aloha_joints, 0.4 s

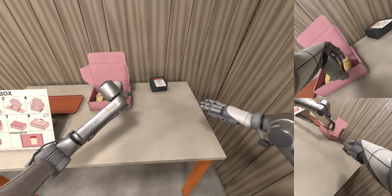R joints -3 48 9 133 70 -59 -12, 522 -334 921, 32 27 -91, 70 58 42, 36, tips 30 105 101, 29 152 109, 5 162 115, -19 157 105. L joints 41 23 -36 93 2 -74 52, 778 143 897, 31 2 -95, -95 -6 -31, 50, tips 13 -18 134, 25 -83 136, 7 -84 136, -12 -84 131. Torso joints 691. Base. Head -2 39. Camera 140 -4 1400, 77 -2 -64, -3 -100 0
[0.719, 0.399, -0.629, 1.618, 0.028, -1.284, 0.908, 0.48, 0.013, -0.018, 0.134, 0.025, -0.083, 0.136, 0.007, -0.084, 0.136, -0.012, -0.084, 0.131, -0.061, 0.837, 0.157, 2.317, 1.228, -1.028, -0.202, 0.34, 0.030, 0.105, 0.101, 0.029, 0.152, 0.109, 0.005, 0.162, 0.115, -0.019, 0.157, 0.105, 0.691, 0.000, 0.000, 0.000, -0.031, 0.688]

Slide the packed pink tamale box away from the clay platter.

[0.690, 0.396, -0.656, 1.584, -0.001, -1.228, 0.937, 0.37, 0.014, -0.024, 0.134, 0.025, -0.077, 0.135, 0.007, -0.077, 0.135, -0.012, -0.078, 0.132, -0.061, 0.837, 0.157, 2.317, 1.228, -1.028, -0.202, 0.35, 0.030, 0.105, 0.100, 0.029, 0.155, 0.105, 0.005, 0.166, 0.110, -0.019, 0.156, 0.106, 0.691, 0.000, 0.000, 0.000, -0.030, 0.689]
